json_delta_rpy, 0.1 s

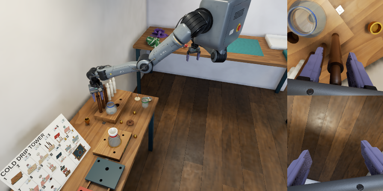R 330 -380 910, 0 0 -100, 58 82 0, 94. L 527 585 901, 0 0 -100, 42 91 0, 46. Base. Camera -439 1129 1763, 54 -57 -62, -73 -68 -1

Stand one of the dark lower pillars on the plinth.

{"left": {"position": {"x": -0.2, "y": 0.0, "z": -0.5}}}
